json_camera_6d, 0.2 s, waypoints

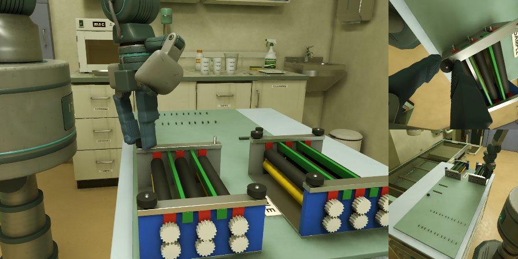R -90 22 575, 7 97 22, 82 7 -56, 25. Base. Camera 296, 1 -96 -28
{"arm": {"position": [-0.090, 0.022, 0.575], "rotation": [0.563, -0.225, 0.795, 0.823, 0.065, -0.564], "gripper": 0.025}, "base": [0.000, 0.000, 0.000]}

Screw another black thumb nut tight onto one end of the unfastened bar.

{"arm": {"position": [-0.093, 0.024, 0.572], "rotation": [0.841, -0.142, 0.522, 0.539, 0.132, -0.832], "gripper": 0.000}, "base": [0.001, -0.001, 0.000]}
